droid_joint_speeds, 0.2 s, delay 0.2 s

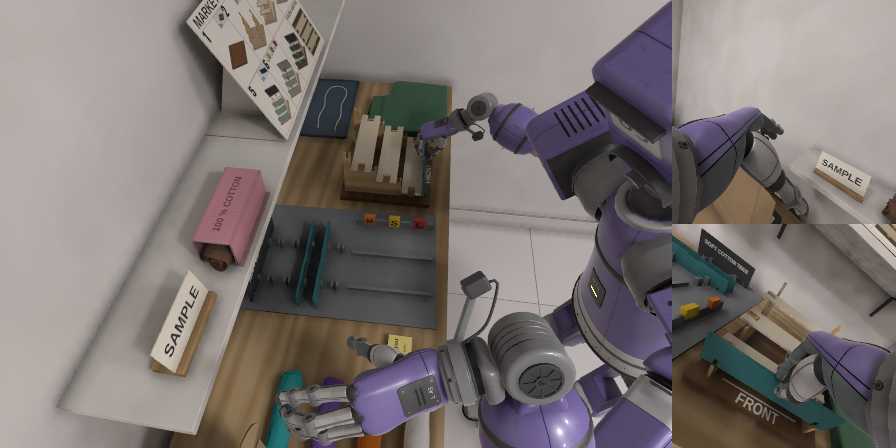R joints -15 27 62 101 67 -64 -34, 227 -593 92, 14 -4 -99, 96 -24 14, 1, tips 15 37 124, 24 53 126, 7 54 126, -10 43 56. L joints 74 34 -13 126 24 -96 82, 551 206 518, 70 -46 -55, -68 -66 -31, 96, tips 15 12 123, 21 -106 124, 4 -106 125, -13 -107 122. Torso joints 486. Base. Camera 525 405 1026, -1 -63 -77, -100 7 -5

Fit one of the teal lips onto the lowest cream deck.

[0.00, 0.00, -0.01, 0.00, -0.01, 0.00, 0.01, 1.00, 0.000, 0.000, 0.000, 0.000, 0.000, 0.000, 0.000, 0.000, 0.000, 0.000, 0.000, 0.000, 0.00, 0.00, 0.00, 0.00, 0.00, 0.00, 0.00, 0.00, 0.000, 0.000, 0.000, 0.000, 0.000, 0.000, 0.000, 0.000, 0.000, 0.000, 0.000, 0.000, 0.000, 0.000, 0.000, 0.00]
